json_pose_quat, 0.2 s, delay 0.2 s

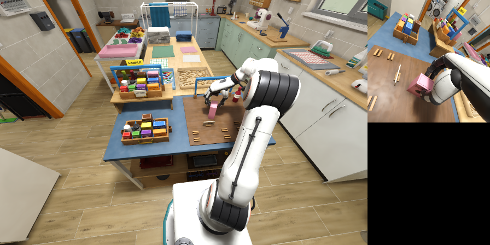R 636 -135 126, 0 2 -100, 38 93 2, 51, tips 21 31 176, 34 102 178, 9 103 177, -14 57 93, -30 55 84. Base. Camera 19 147 686, 64 -7 -76, -11 -99 0
{"arm": {"position": [0.636, -0.135, 0.126], "rotation": [0.002, -0.193, -0.981, -0.010], "gripper": 0.051, "thumb": [0.021, 0.031, 0.176], "index": [0.034, 0.102, 0.178], "middle": [0.009, 0.103, 0.177], "ring": [-0.014, 0.057, 0.093], "little": [-0.030, 0.055, 0.084]}, "base": [0.000, 0.000, 0.000]}

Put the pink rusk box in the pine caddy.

{"arm": {"position": [0.636, -0.135, 0.124], "rotation": [0.002, -0.193, -0.981, -0.008], "gripper": 0.043, "thumb": [0.021, 0.035, 0.176], "index": [0.034, 0.098, 0.178], "middle": [0.009, 0.098, 0.178], "little": [-0.030, 0.056, 0.084]}}
